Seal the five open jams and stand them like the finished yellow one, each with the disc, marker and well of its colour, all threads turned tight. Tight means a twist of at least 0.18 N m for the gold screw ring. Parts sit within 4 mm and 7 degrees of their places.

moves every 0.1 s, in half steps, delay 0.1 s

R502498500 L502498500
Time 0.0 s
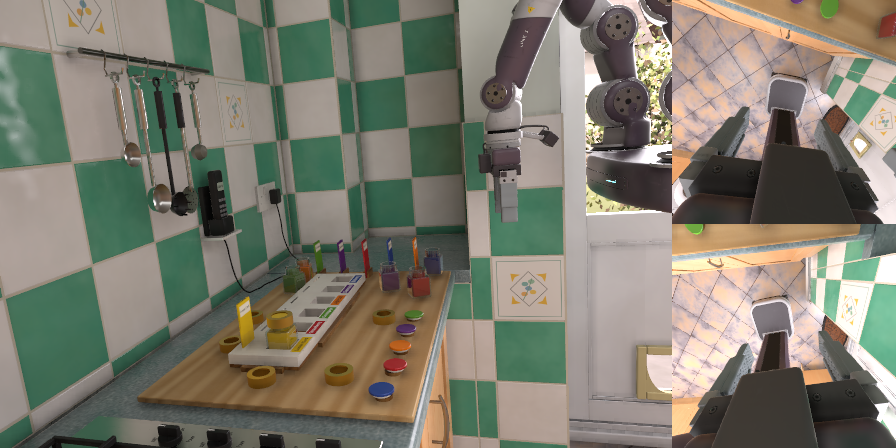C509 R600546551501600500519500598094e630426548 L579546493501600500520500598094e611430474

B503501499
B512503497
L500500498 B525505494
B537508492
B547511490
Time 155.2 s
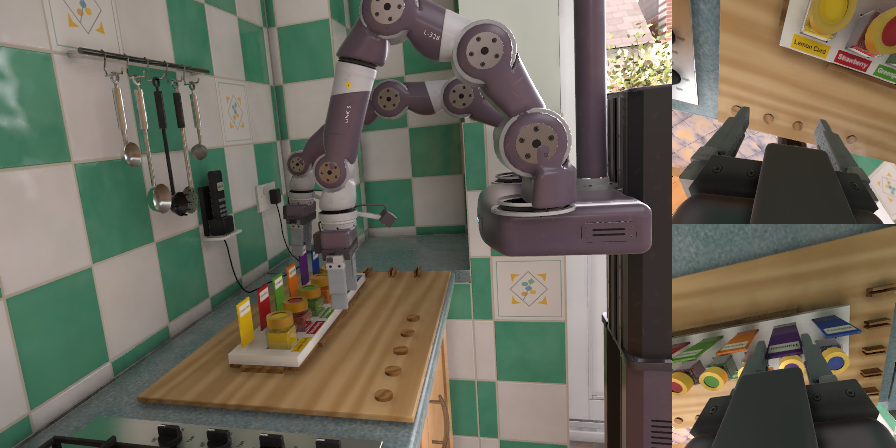C509 R471572574490599503529500596049e536481562 L498572472500600500519500598094e528452467

R502508499
R502518499502500499500
R503518501
R503514501
R504516499
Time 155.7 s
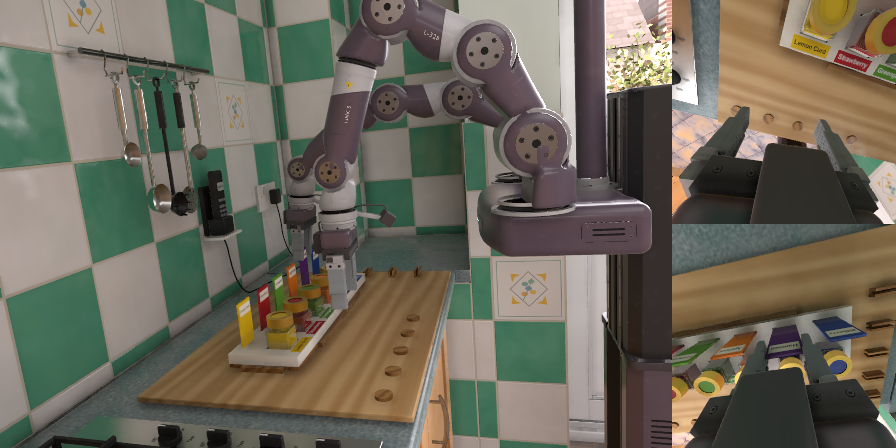C509 R471576575491600504529499596049e535483562 L498572472500600500519500598094e528452467

R504520499
R504520499
R504514499
R504506499
hold
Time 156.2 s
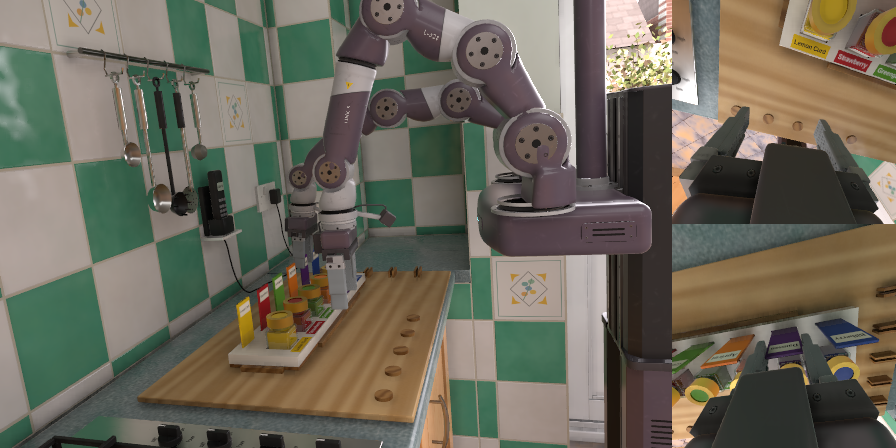C509 R471580574490599504529499596049e535486562 L498572472500600500519500598094e528452467

hold
R504500501500500500513
hold
hold
hold
R502492499
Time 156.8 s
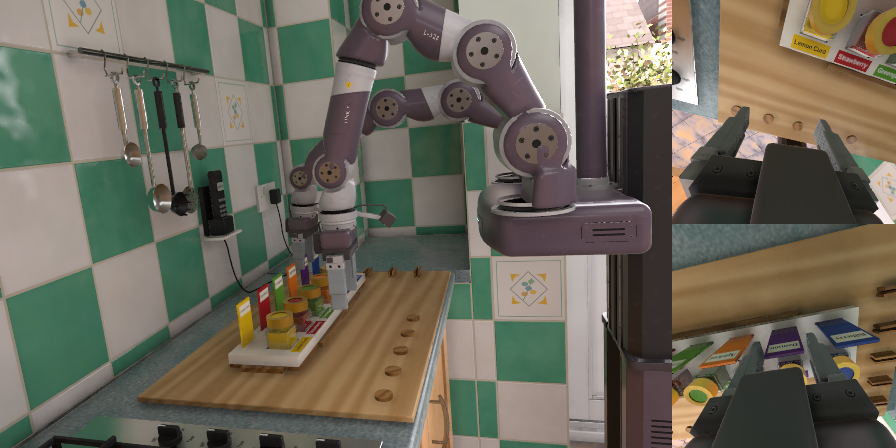C509 R472580574490599504529499596062e535486562 L498572472500600500519500598094e528452467

R502484499
R506468500
R515446499
R532442502499500498500
R556456505499500496500
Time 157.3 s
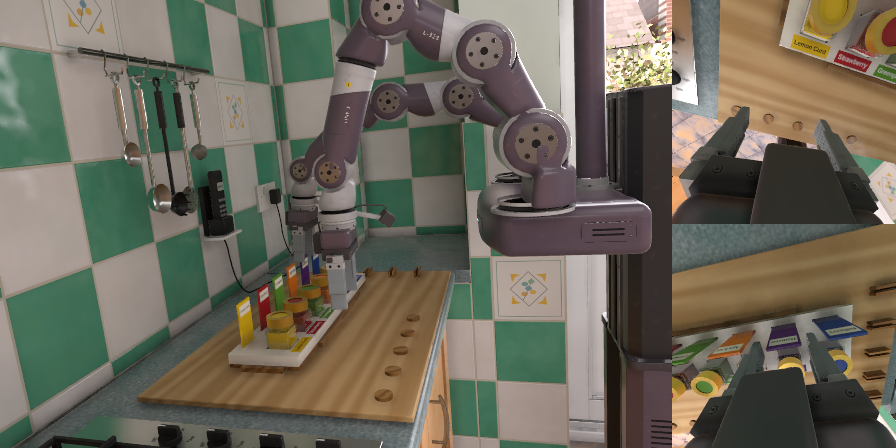C509 R473572574490599504529499596062e538477561 L498572472500600500519500598094e528452467

R583474508498500494500
R605488512498500494500
R618496512497500492532
R624500512497500492500
R621500510497500492500
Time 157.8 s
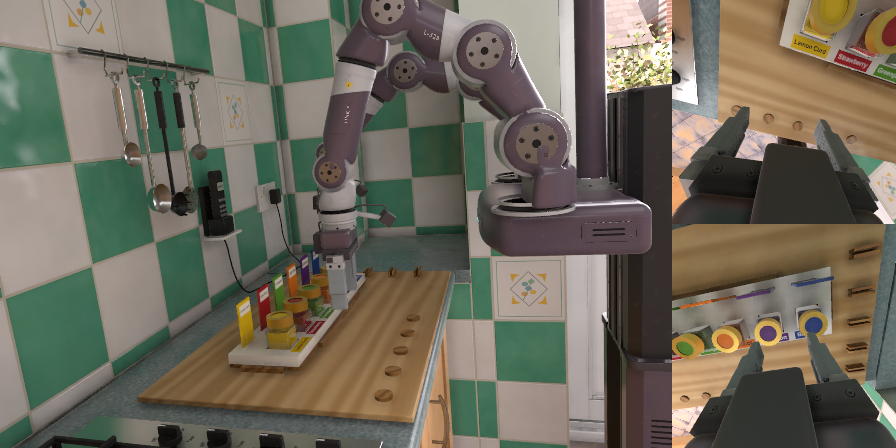C509 R495567577494600502529500596079e549464563 L498572472500600500519500598094e528452467

R620500511497500492500
R604500510497500492500
R583500508
R558500504499500496500
R534500501
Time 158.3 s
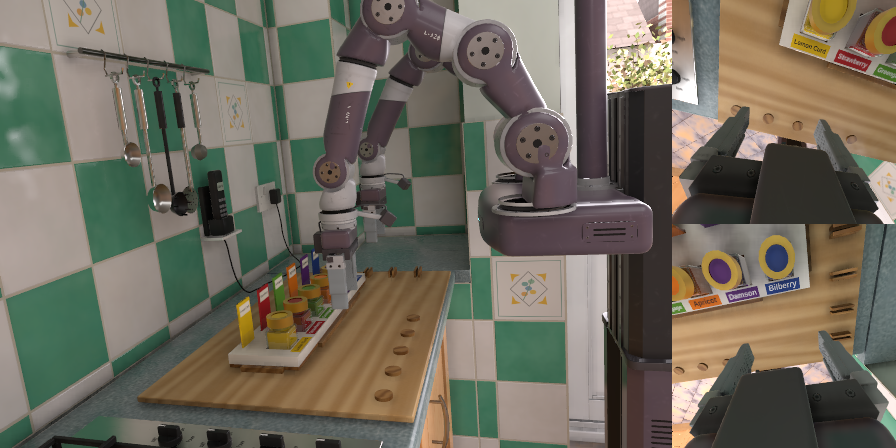C509 R523568580498600500529500596094e563455565 L498572472500600500519500598094e528452467

R515498501
hold
hold
hold
hold
hold
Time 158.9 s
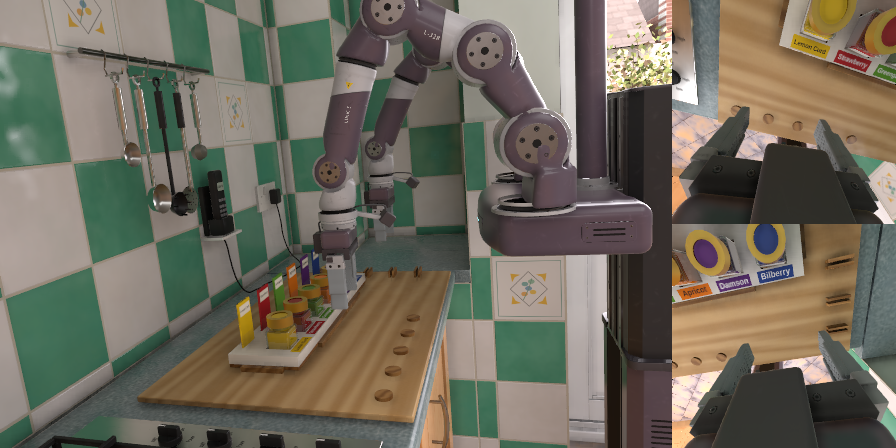C509 R527568580499600500529500596094e565454565 L498572472500600500519500598094e528452467

hold
R500500500
hold
hold
hold
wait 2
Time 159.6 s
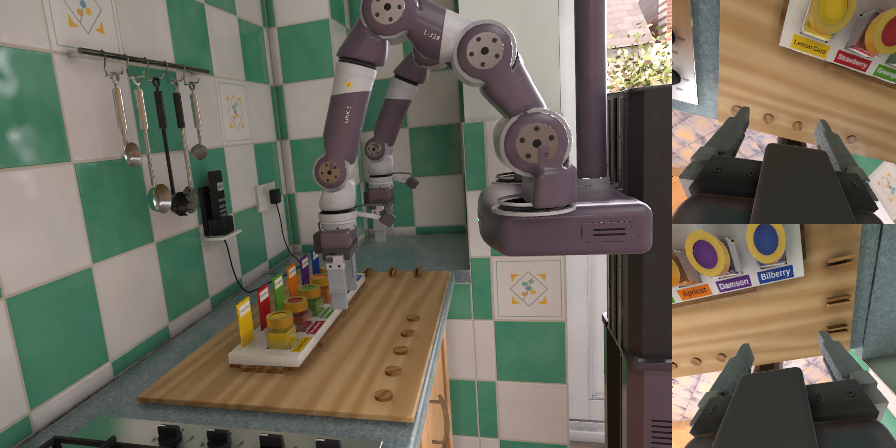C509 R527568580500600500529500596094e564454565 L498572472500600500519500598094e528452467

hold
hold
hold
hold
hold
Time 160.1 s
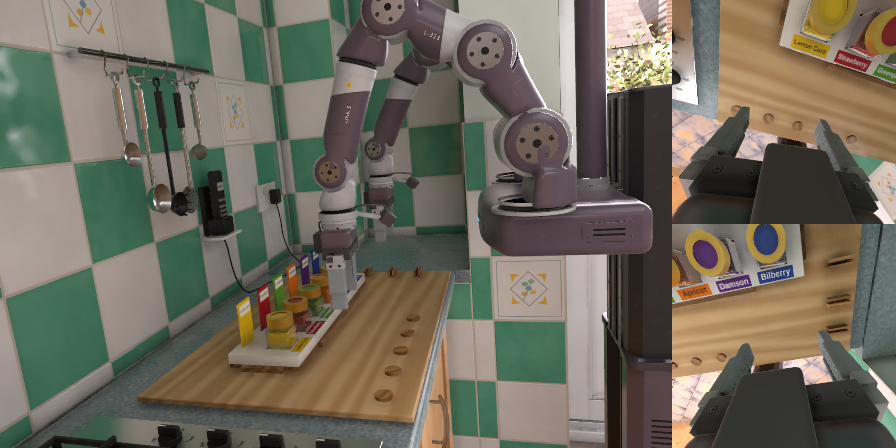C509 R527568580499600500529500596094e564454565 L498572472500600500519500598094e528452467

done
